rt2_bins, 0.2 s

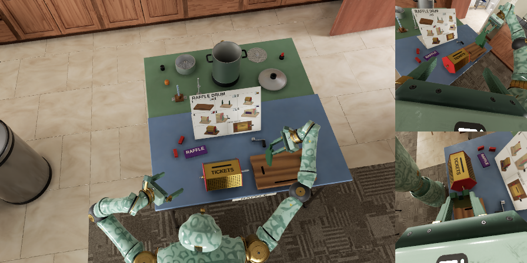R 571 -427 325, -1 71 -70, 100 1 0, 39. L 419 88 444, 50 -72 -48, -77 -63 14, 110. Base. Camera -77 -16 1758, 49 -3 -87, -13 -99 -4

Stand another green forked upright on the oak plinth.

0 128 128 128 128 128 128 254 128 128 128 128 128 128 0 126 125 125
